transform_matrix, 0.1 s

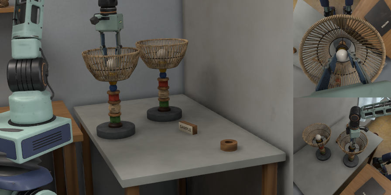R 490 43 1037, 0 -1 -100, -22 97 -1, 43. Base. Camera -962 -1171 1350, 79 57 -24, 58 -81 -4
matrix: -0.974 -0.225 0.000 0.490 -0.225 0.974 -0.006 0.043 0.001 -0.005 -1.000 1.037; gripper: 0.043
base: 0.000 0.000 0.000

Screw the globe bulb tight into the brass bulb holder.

matrix: -0.974 -0.225 0.000 0.490 -0.225 0.974 -0.006 0.042 0.001 -0.006 -1.000 1.038; gripper: 0.055
